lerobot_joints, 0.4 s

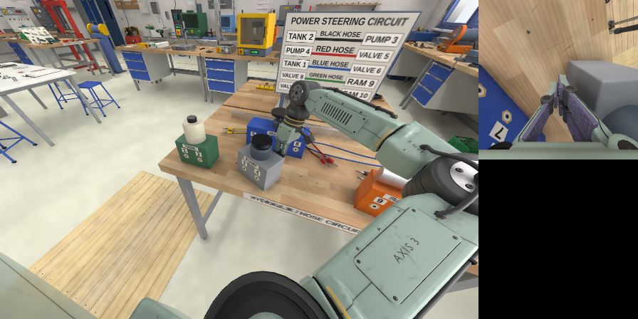R joints 46 109 -86 94 120 -93 -16, 711 58 59, -16 12 -98, -89 41 19, 0. Torso joints 586. Base. Head 22 42. Camera 233 31 472, 69 27 -67, 37 -93 0
{"j1.pos": 45.8, "j2.pos": 108.7, "j3.pos": -86.1, "j4.pos": 93.6, "j5.pos": 120.3, "j6.pos": -93.3, "j7.pos": -15.9, "grip.pos": 0, "t1.pos": 586.4, "forward.pos": 0.0, "left.pos": 0.0, "turn_left.pos": 0.0, "pan.pos": 21.8, "tilt.pos": 42.4}

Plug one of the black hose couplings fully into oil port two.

{"j1.pos": 28.2, "j2.pos": 111.5, "j3.pos": -93.5, "j4.pos": 80.3, "j5.pos": 118.2, "j6.pos": -100.6, "j7.pos": -11.3, "grip.pos": 4, "t1.pos": 585.4, "forward.pos": 0.0, "left.pos": 0.0, "turn_left.pos": 0.0, "pan.pos": 21.8, "tilt.pos": 42.4}
